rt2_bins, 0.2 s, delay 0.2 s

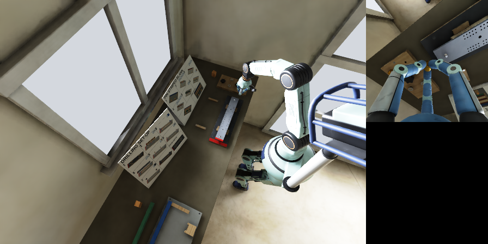R 350 -296 101, -1 0 -100, 88 48 -1, 9, tips 0 -10 147, 11 6 146, -12 8 147. Base. Camera 343 646 1238, 23 -42 -88, -90 -43 -3

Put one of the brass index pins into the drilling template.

0 132 163 128 129 128 177 255 128 130 127 127 128 127 129 128 127 128 128 128
